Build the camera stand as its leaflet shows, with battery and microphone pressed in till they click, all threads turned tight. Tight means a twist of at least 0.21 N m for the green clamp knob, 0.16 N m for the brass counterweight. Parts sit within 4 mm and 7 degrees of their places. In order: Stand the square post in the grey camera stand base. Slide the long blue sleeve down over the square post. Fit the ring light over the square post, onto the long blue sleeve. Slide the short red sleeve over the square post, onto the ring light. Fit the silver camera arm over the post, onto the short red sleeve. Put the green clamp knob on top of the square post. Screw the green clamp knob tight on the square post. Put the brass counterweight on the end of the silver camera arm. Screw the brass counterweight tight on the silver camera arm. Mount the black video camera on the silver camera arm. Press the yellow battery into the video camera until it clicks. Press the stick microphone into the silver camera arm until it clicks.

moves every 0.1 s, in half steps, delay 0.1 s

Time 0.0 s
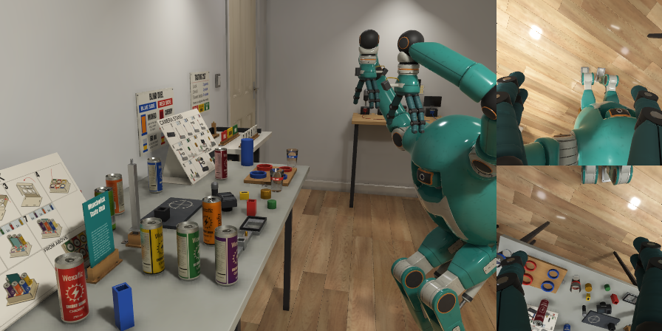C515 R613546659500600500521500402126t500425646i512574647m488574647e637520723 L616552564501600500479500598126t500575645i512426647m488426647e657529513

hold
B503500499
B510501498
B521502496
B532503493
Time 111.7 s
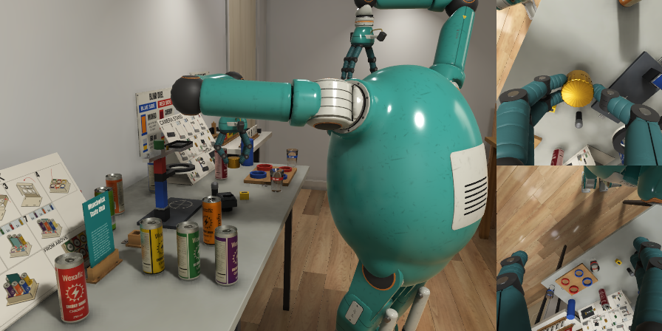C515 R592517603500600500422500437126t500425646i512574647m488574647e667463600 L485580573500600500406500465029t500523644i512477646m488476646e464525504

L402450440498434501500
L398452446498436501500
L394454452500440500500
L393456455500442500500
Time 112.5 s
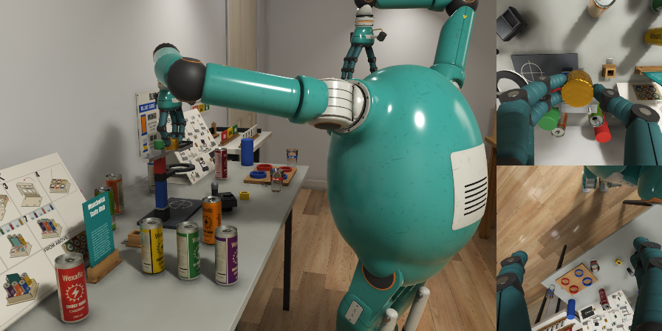C515 R592517603500600500422500437126t500425646i512574647m488574647e667463599 L441560552501600500470500405029t500523644i512477646m488476646e466514483

L403474464501452502500
L421492469500460500500
L451514482498476501500
L481528495499490503500
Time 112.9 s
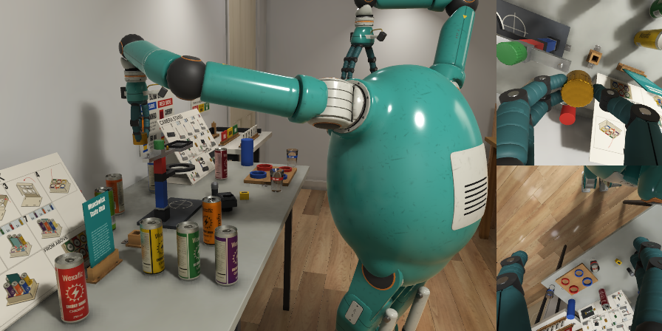C515 R592517603500600500422500437126t500425646i512574647m488574647e667463599 L422556544501600500503500400029t500523644i512477646m488476646e466513485

L496522500
hold
hold
hold
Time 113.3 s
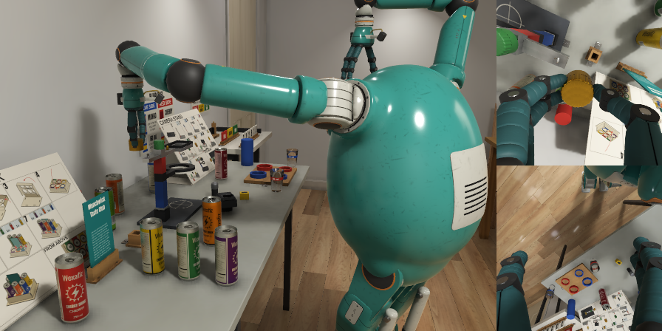C515 R592517603500600500422500437126t500425646i512574647m488574647e667463599 L421560544500600500505500400029t500523644i512477646m488476646e465515486

hold
hold
L503498501
hold
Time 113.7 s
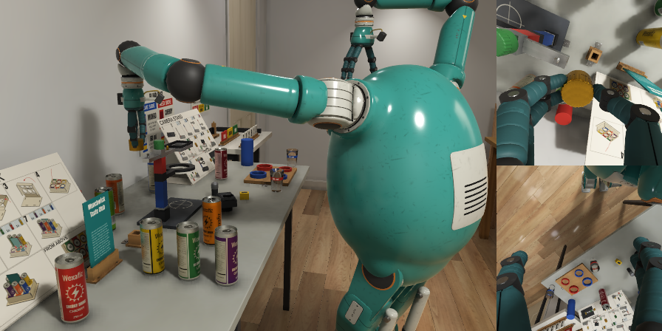C515 R592517603500600500422500437126t500425646i512574647m488574647e667463599 L421560544500600500505500400029t500523644i512477646m488476646e465515486

L501498502
hold
hold
hold
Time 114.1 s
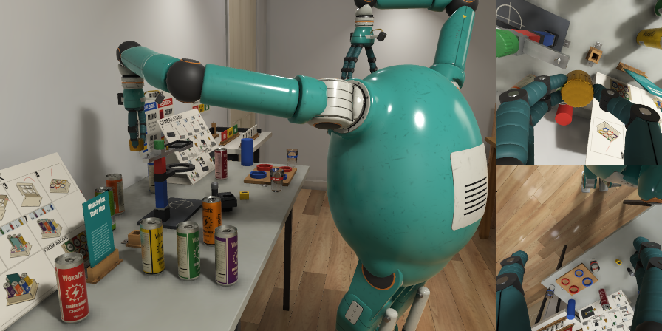C515 R592517603500600500422500437126t500425646i512574647m488574647e667463599 L421560544500600500505500400029t500523644i512477646m488476646e465515486

L512502519498500501500
L524508535
L528514544496500502500
L523514538t500463480
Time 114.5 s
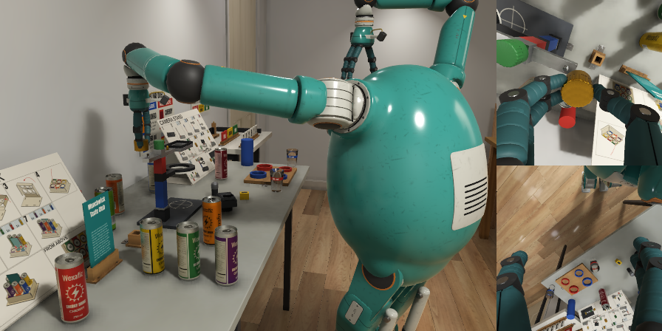C515 R592517603500600500422500437126t500425646i512574647m488574647e667463599 L424562549500600499505499400029t500523644i512477646m488476646e465516488

L515516524
L505518507
L502518499
L501514497
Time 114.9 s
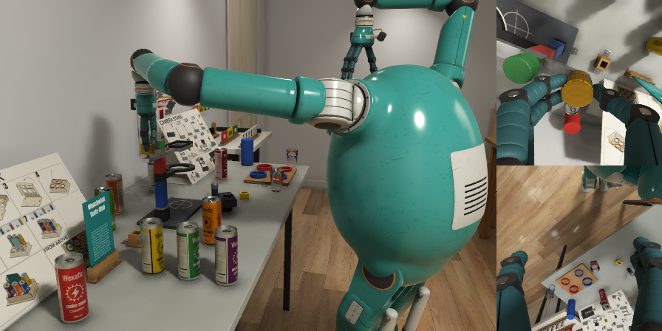C515 R592517603500600500422500437126t500425646i512574647m488574647e667463599 L426566553499600498505498400029t500523645i512477646m488476646e465517491

L500508500
hold
hold
hold
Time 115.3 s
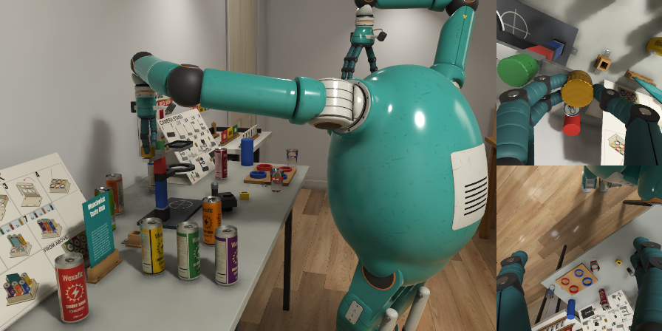C515 R592517603500600500422500437126t500425646i512574647m488574647e667463599 L426567553499600498505498400029t500523645i512477646m488476646e465518490

L500502500499548498500
L498502501499596498500e501496502
L498502501499616498500
L499502503499618498500
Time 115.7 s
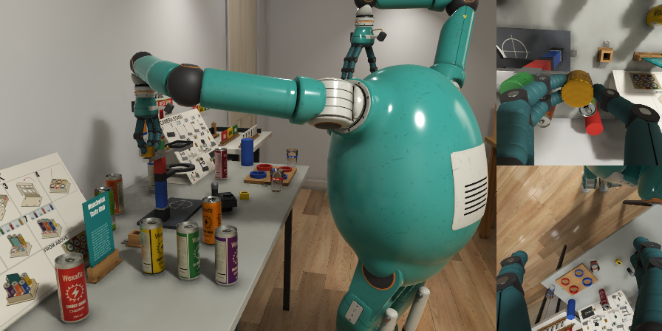C515 R592517603500600500422500437126t500425646i512574647m488574647e667463599 L426567553499600498462498408029t500523645i512477646m488476646e465518491

L501502502499618498500
L501502502499618498500
L501502502499616498500
L502502504497616499500
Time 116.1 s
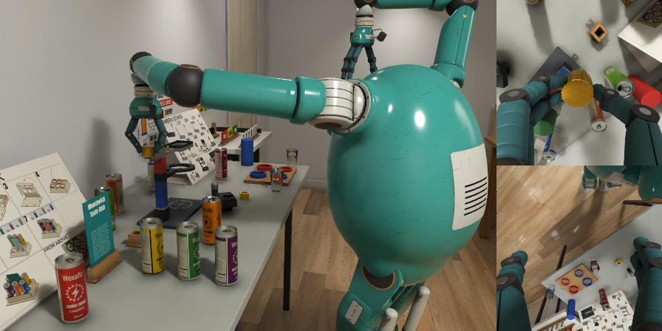C515 R592517603500600500422500437126t500425646i512574647m488574647e667463599 L426567553499600498405499469029t500523645i512477646m488476646e465518491

L502502504499618498500
L502502504499618498500
L501502502499618498500
L501502502499618498500
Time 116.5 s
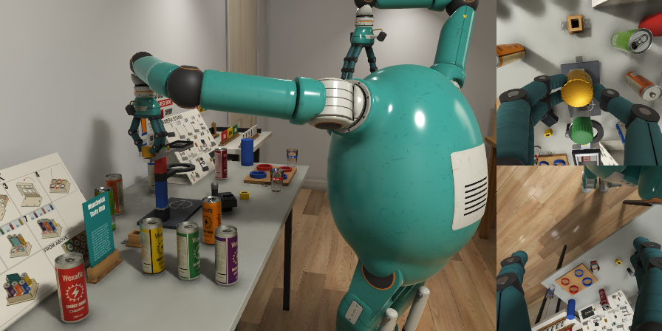C515 R592517603500600500422500437126t500425646i512574647m488574647e667463599 L426567553499600498415501552029t500523645i512477646m488476646e465519491

L503502501499618498500
L503502501499616498500
L501502502499616498500
L500502500499618498500
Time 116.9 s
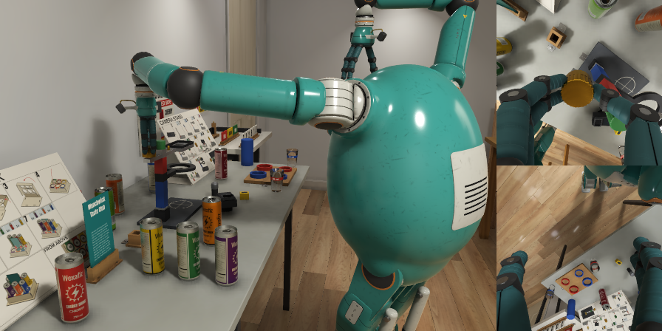C515 R592517603500600500422500437126t500425646i512574647m488574647e667463599 L427567553500600497484503599029t500523645i512477646m488476646e464519491

L500502500499618498500e500496496
L502502499501618497500
L502500499501618497500
L502500499499618498500
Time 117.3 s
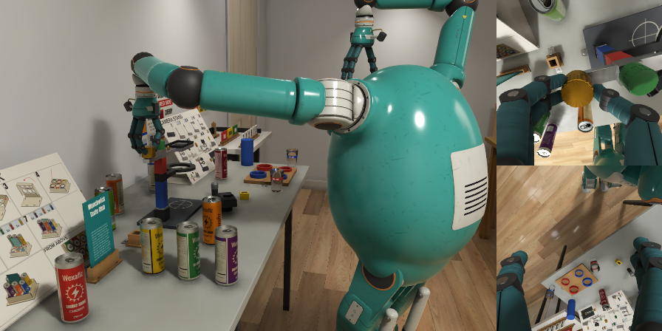C515 R592517603500600500422500437126t500425646i512574647m488574647e667463599 L427567553499600497565502576029t500523645i512477646m488476646e464519491

L500500500499616498500
L500500500500616496500
L499502498498618496500
L501502497499618498500t500471487i500525491m500526490
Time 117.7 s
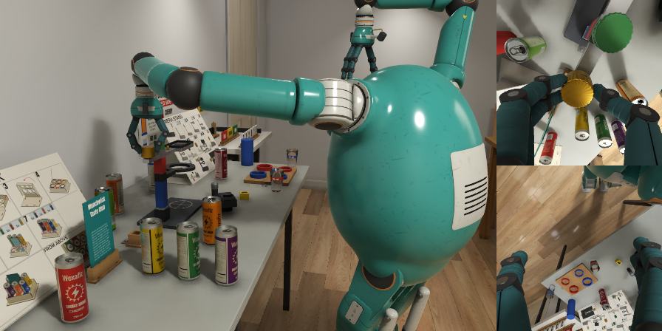C515 R592517603500600500422500437126t500425646i512574647m488574647e667463599 L427567553499600497600501500029t500523645i512477646m488476646e464519491

L501502497498618496500t500489497i500509498m500509498
L499502498498610496500t500501500i500499500m500499500
L498502501499570498500t500502500i500498500m500498500
L498504501500518500500t500503500i500497500m500497500
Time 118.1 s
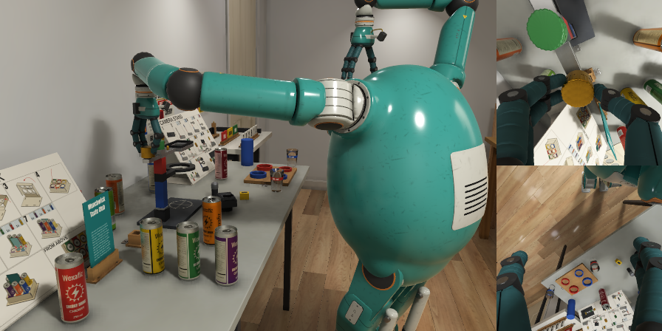C515 R592517603500600500422500437126t500425646i512574647m488574647e667463599 L427567553499600497569499428033t500525645i512476646m488474647e464520491

L501502502500456500500t500503500i500496500m500496500
L503500501501408502500t500506500i500494500m500495500
L501500502501386502500m500497500e502492499
L500500500501380502500i500497500
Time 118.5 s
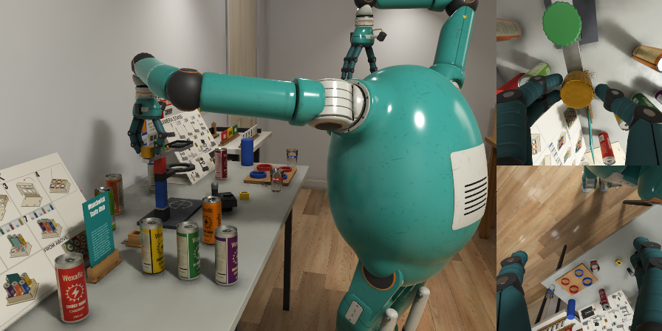C515 R592517603500600500422500437126t500425646i512574647m488574647e667463599 L427568553499600497592500461042t500530645i512471647m488470647e464520491

L498498501502380504500
L501500502502382504500
L501500502501382502500
L498500501501380502500
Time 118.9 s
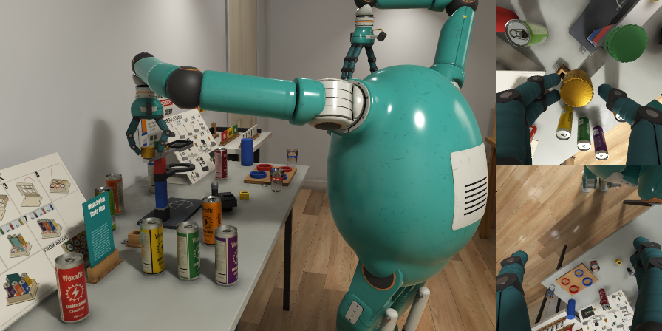C515 R592517603500600500422500437126t500425646i512574647m488574647e667463599 L427568553499600497589502546046t500532645i512469647m488469647e464519491

L498500501501380502500
L498500501502380504500
L500500500502382504500
L499500498501382502500
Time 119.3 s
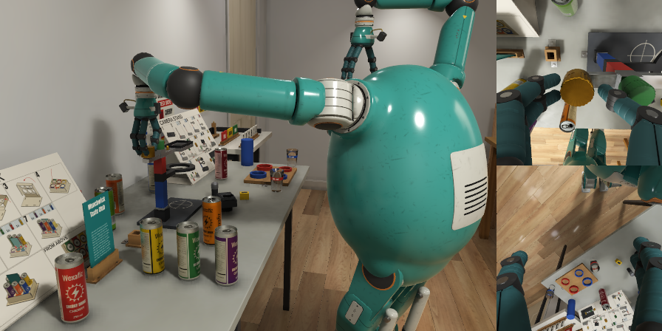C515 R592517603500600500422500437126t500425646i512574647m488574647e667463599 L426568554499600497521503598046t500532645i512469647m488469647e464519491

L497502499501382502500
L498502501501380502500
L500500500501380502500
L499500498501382502500
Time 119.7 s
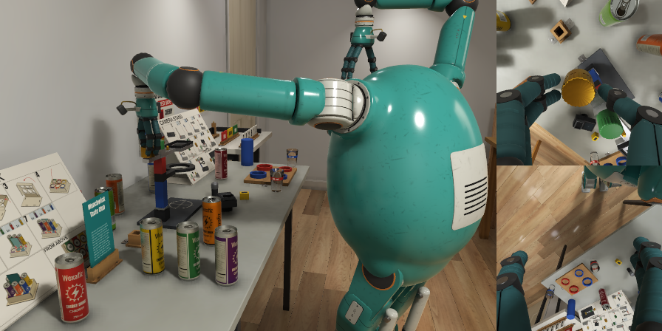C515 R592517603500600500422500437126t500425646i512574647m488574647e667463599 L426568553500600497438502579046t500532645i512469647m488469647e464519491

L499500498502382504500e501492497
L499500498502380504500
L500498500501380502500
L502502499501382502500
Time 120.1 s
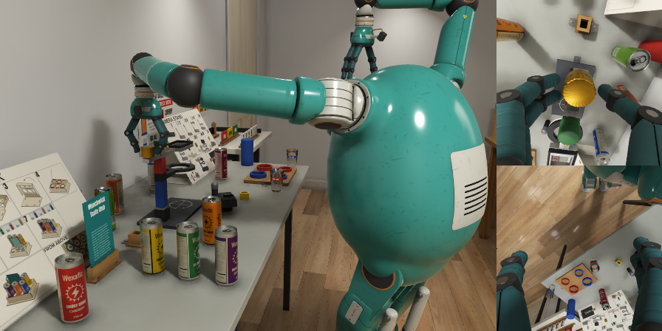C515 R592517603500600500422500437126t500425646i512574647m488574647e667463599 L426568553499600498400499503046t500532645i512469647m488469647e465518491

L502500499501382502500
L501500497501380502500
L502500499501380502500
L502500499501382502500t500497500i500504500m500504500
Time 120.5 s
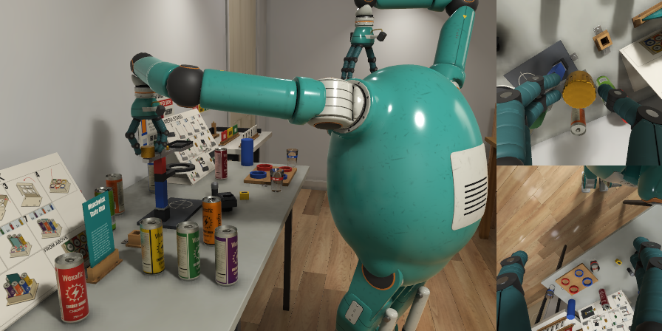C515 R592517603500600500422500437126t500425646i512574647m488574647e667463599 L426568553500600497434498425046t500532645i512469647m488469647e465518491

L500500500502382504500t500496500i500505500m500505500
L501500502502388504500t500496500i500505500m500505500
L501500502501430502500t500496500i500505500m500505500
L500500500500474500500t500496500i500505500m500505500
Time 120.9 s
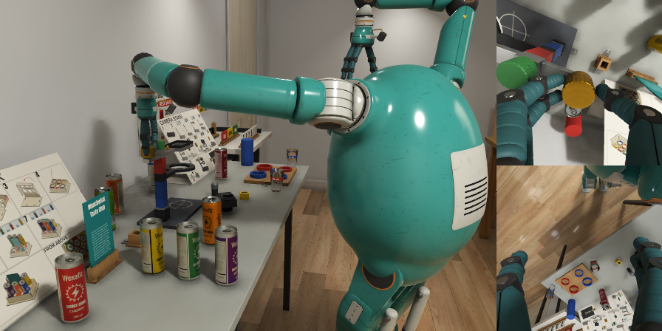C515 R592517603500600500422500437126t500425646i512574647m488574647e667463599 L427568553499600497509497400037t500528645i512474646m488474647e465518490

Lt500496500i500505500m500505500
Lt500501500i500505500m500500499
L500500500500508500500t500493498i500505498m500506498
L500500500499548498500t500477492i500516495m500518494
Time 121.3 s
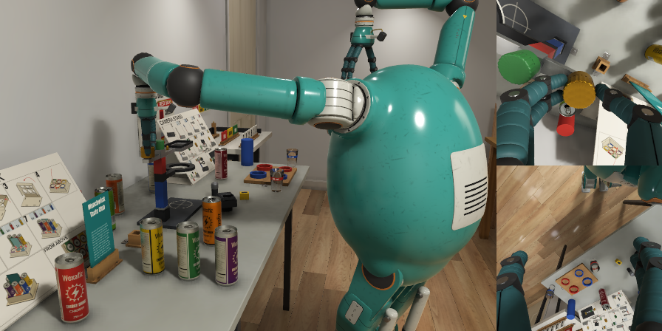C515 R592517603500600500422500437126t500425646i512574647m488574647e667463599 L427568553499600497513497401034t500528646i512478647m488475647e465518490

L500500500499594498500t500464483i500525489m500528489
L499500498499614498500i500525489m500528489e501494497
L499500498499618498500t500465482i500527488m500529488
L498500501498620496500m500530487
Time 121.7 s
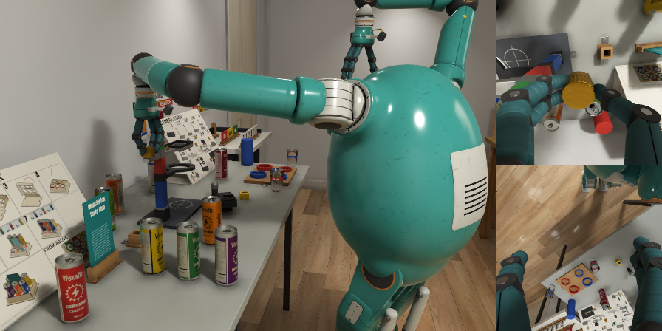C515 R592517603500600500422500437126t500425646i512574647m488574647e667463599 L426568553499600497449497414029t500524645i512479646m488477646e465518490

L498500501498620496500t500465482i500528488m500531487
L499500503499618498500t500462479i500530486m500533485
L499500503499620498500
L501500502499620498500m500533486
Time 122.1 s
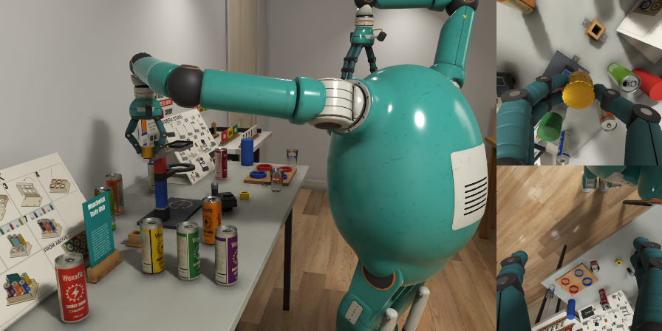C515 R592517603500600500422500437126t500425646i512574647m488574647e667463599 L426568553500600497401499484029t500524645i512479646m488477646e465518491

L501500502499620498500
L502500504499620498500
L502500504499618498500
L502500504499618498500
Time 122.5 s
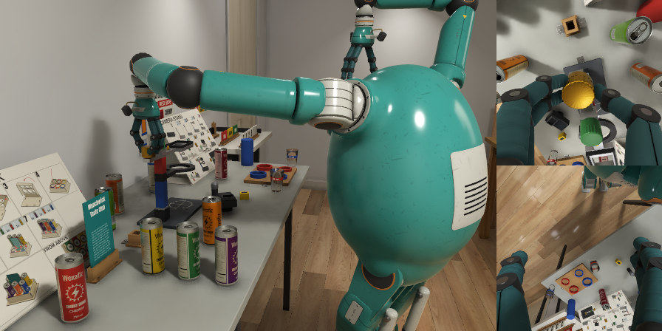C515 R592517603500600500422500437126t500425646i512574647m488574647e667463599 L426568553500600497425502566029t500524645i512479646m488477646e464519491

L502500504499620498500
L501500502499620498500
L503500501501620497500
L503500501501620497500
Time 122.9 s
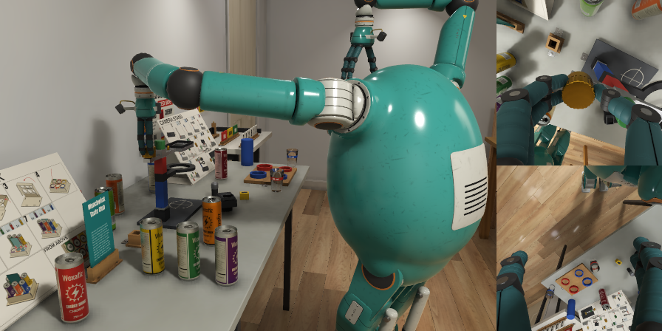C515 R592517603500600500422500437126t500425646i512574647m488574647e667463599 L426568553500600497502503600029t500524644i512479646m488477646e464519492

L503500501501618497500
L501500502499618498500
L502500499499620498500e500494496
L502500499501620497500
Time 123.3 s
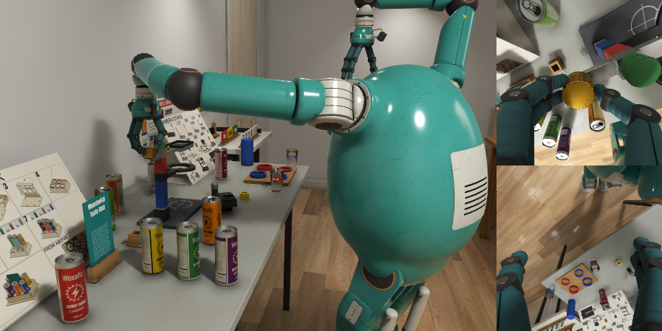C515 R592517603500600500422500437126t500425646i512574647m488574647e667463599 L426568554499600497578503562029t500524645i512479646m488477646e464520492

L501500497500618496500
L501500497500618496500
L501500497498620496500t500470486i500523491m500526491
L502500499498620496500t500489497i500508498m500509498
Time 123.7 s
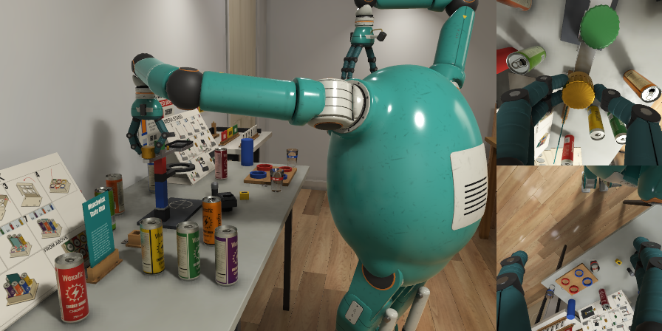C515 R592517603500600500422500437126t500425646i512574647m488574647e667463599 L427568553499600497598500480029t500524645i512479646m488477646e464520491

L500500500498610496500t500501500i500499500m500499500
L499500498499570498500t500502500i500498500m500498500
L499500498500520500500t500503500i500497500m500497500
L500500500500458500500t500503500i500497500m500497500
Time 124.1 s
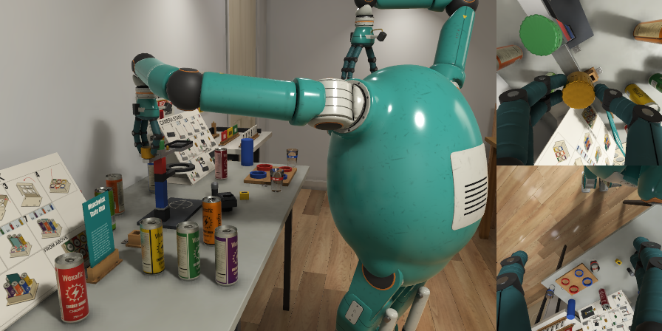C515 R592517603500600500422500437126t500425646i512574647m488574647e667463599 L427568553499600497567499426034t500527645i512477646m488474647e464520491

L501500502502408499500t500505500i500492500m500495500
L501500502501384502500t500504500i500494500
L500500500502380504500
L498500501502382504500
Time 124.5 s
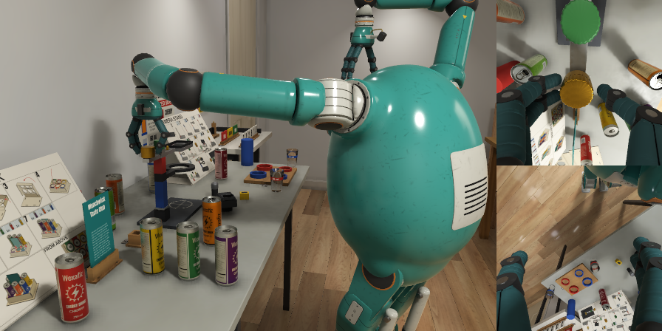C515 R592517603500600500422500437126t500425646i512574647m488574647e667463599 L427568553500600497598500482044t500531645i512470646m488470647e464520491

L498500501501382502500
L499500503501380502500e501492502
L501500502501380502500
L500500500501382502500
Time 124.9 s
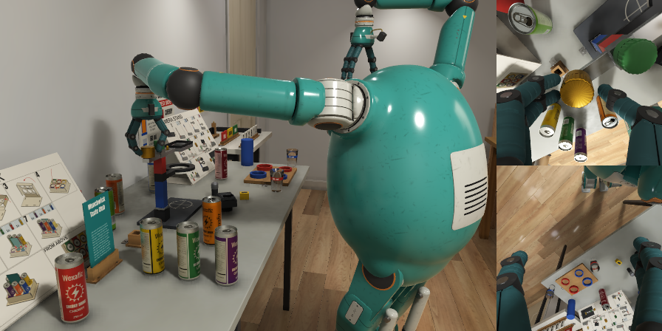C515 R592517603500600500422500437126t500425646i512574647m488574647e667463599 L427568553499600497576502564045t500532645i512469646m488469647e464520491

L497500499501382502500
L497500499502380504500
L500500500502380504500
L500500500501382502500
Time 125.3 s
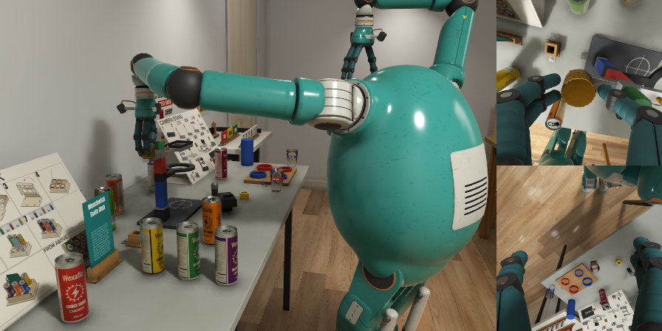C515 R592517603500600500422500437126t500425646i512574647m488574647e667463600 L426568553499600497500503600045t500532645i512469646m488469647e464519491

L499500498501382502500
L499500498501382502500
L499500498501380502500
L500500500501380502500
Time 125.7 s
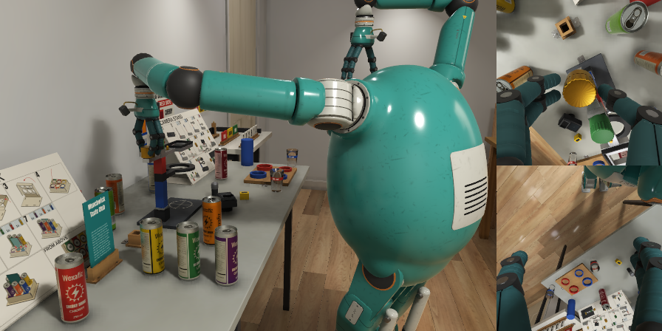C515 R592517603500600500422500437126t500425646i512574647m488574647e667463600 L426568553500600497423501564045t500532645i512469646m488469647e464519491

L500500500501380502500
L500500500501382502500
L501500497501382502500e501492497
L501500497501382502500
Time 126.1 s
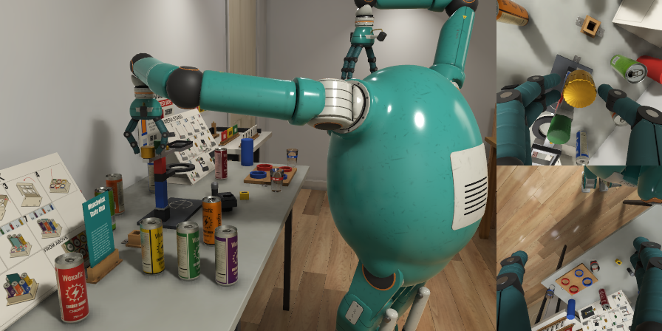C515 R592517603500600500422500437126t500425646i512574647m488574647e667463600 L426568553500600497402499482045t500532645i512469646m488469647e464519491

L500500500502380504500
L502502499501380502500
L502500499501382502500t500497501i500504500m500504500
L502498499501382502500t500496501i500505500m500505500
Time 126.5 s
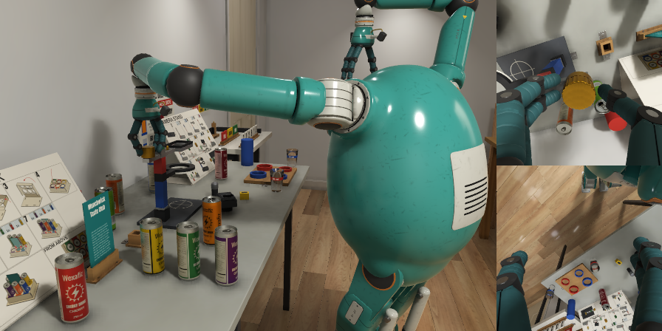C515 R592517603500600500422500437126t500425646i512574647m488574647e667463599 L427568553500600498451498413045t500532645i512469646m488469647e464518490

L500498500501388502500t500496500m500505500
L500500500501428502500t500495500i500505500m500505500
Lt500494500i500505500m500505500
L500500500500496500500i500505500m500505500
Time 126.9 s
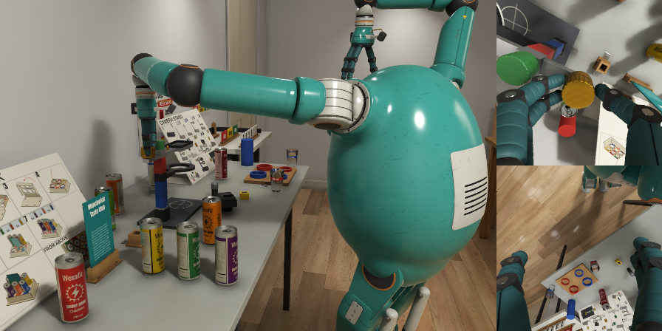C515 R592517603500600500422500437126t500425646i512574647m488574647e667463599 L427568553499600498513498401035t500527646i512475646m488474647e465518490

L500500500t500499500i500500501m500501500
L500500500500502500500t500484494i500511496m500513496
L500500500499536498500t500469486i500523491m500524491
L500502500499582498500t500460477i500531485m500533485
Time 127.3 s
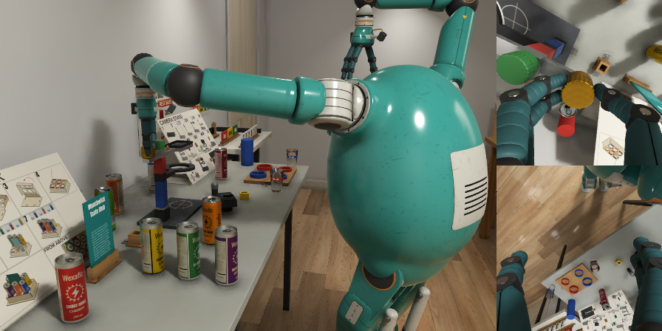C515 R592517603500600500422500437126t500425646i512574647m488574647e667463599 L427568553499600498510498401031t500524645i512477646m488475647e465518490

L498500501499610498500
L498500501499618498500i500531487m500533486
L498500501499620498500
L498500501499620498500m500533485
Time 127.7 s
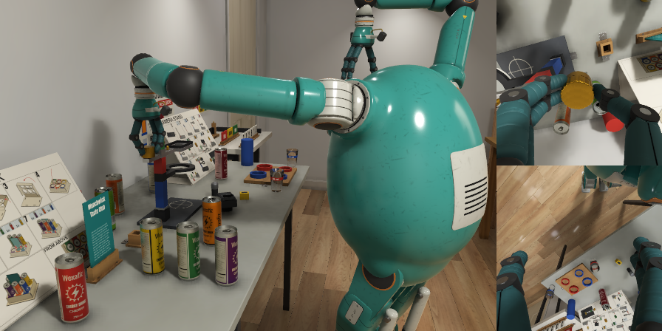C515 R592517603500600500422500437126t500425646i512574647m488574647e667463599 L426568553500600498436498423029t500523645i512478646m488476646e464519490

L501500502499618498500
L501500502499618498500e501494502
L501500502499620498500
L500500504499620498500
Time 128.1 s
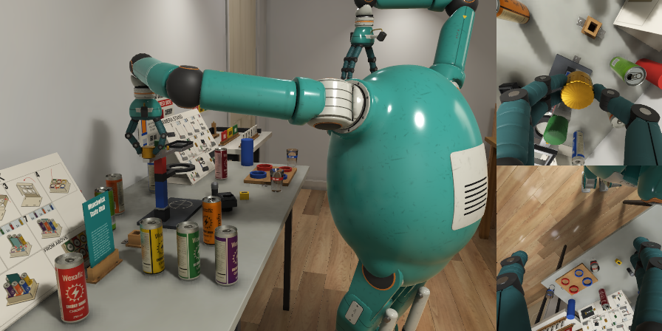C515 R592517603500600501422500437126t500425646i512574647m488574647e667463599 L426568553500600498400500499029t500523645i512478646m488476646e464519490

L502500504497620499500
L502500504500620500500
L501500502499620498500
L501500502499618498500
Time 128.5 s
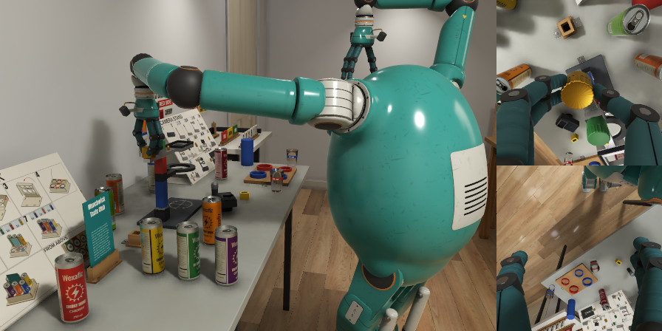C515 R592517603500600500422500437126t500425646i512574647m488574647e667463599 L426568553500600497436502577029t500523645i512478646m488476646e464519491

L501500502501618497500
L501500502501620497500
L501500502499620498500
L503500501499618498500
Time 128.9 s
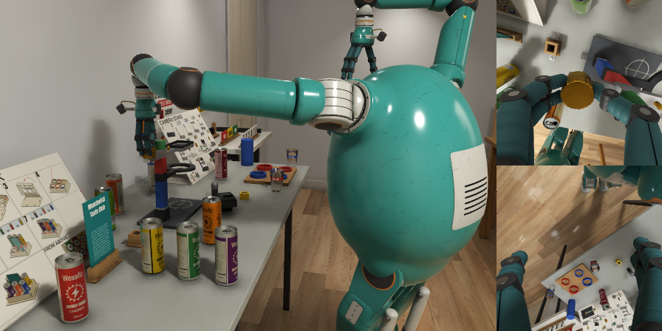C515 R592517603500600500422500437126t500425646i512574647m488574647e667463599 L426568553500600497518503598029t500523645i512478646m488476646e464519491

L502500499501618497500
L502500499501620497500
L502500499501620497500
L502500499500618496500
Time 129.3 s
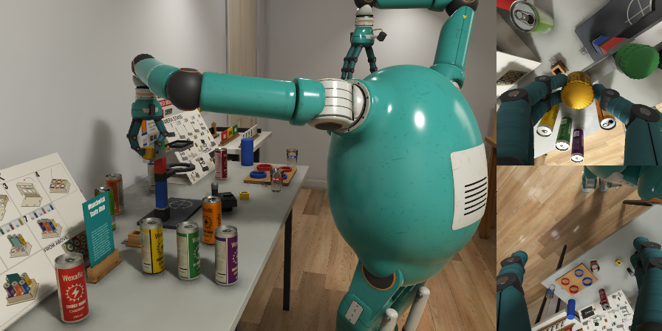C515 R592517603500600500422500437126t500425646i512574647m488574647e667463599 L427569554499600497587502549029t500523645i512478646m488476646e464520491

L501500497498618496500
L501500497498620496500t500465481i500528488m500530487
L501500497498620496500t500483494i500513496m500514496e501494497
L499500498498618496500t500501500i500500501m500500501
